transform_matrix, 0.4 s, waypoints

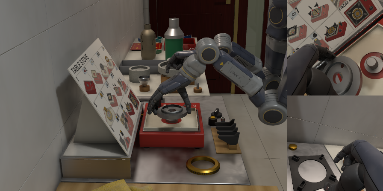R 505 -226 154, 48 -2 -88, 71 -58 39, 31, tips 15 15 124, 15 79 126, 6 44 74, -10 40 66, -21 39 60. L 513 111 131, 1 -1 -100, -100 9 -1, 92, tips 19 12 122, 23 -95 126, 4 -95 125, -13 -112 118, -28 -109 98. Base. Camera 492 1286 605, 9 -94 -34, -100 -8 -3
right matrix: 0.520 0.709 0.475 0.505 0.811 -0.585 -0.016 -0.226 0.267 0.394 -0.880 0.154; gripper: 0.031; thumb: 0.015 0.015 0.124; index: 0.015 0.079 0.126; middle: 0.006 0.044 0.074; ring: -0.010 0.040 0.066; little: -0.021 0.039 0.060
left matrix: -0.088 -0.996 0.011 0.513 -0.996 0.088 -0.005 0.111 0.004 -0.011 -1.000 0.131; gripper: 0.092; thumb: 0.019 0.012 0.122; index: 0.023 -0.095 0.126; middle: 0.004 -0.095 0.125; ring: -0.013 -0.112 0.118; little: -0.028 -0.109 0.098
base: 0.000 0.000 0.000

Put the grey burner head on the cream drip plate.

right thumb: 0.015 0.015 0.125; index: 0.015 0.078 0.126
left matrix: -0.435 -0.900 0.014 0.510 -0.900 0.435 -0.009 0.061 0.002 -0.016 -1.000 0.129; gripper: 0.077; thumb: 0.019 -0.009 0.125; index: 0.022 -0.082 0.127; middle: 0.004 -0.082 0.124; ring: -0.013 -0.113 0.119; little: -0.028 -0.110 0.098
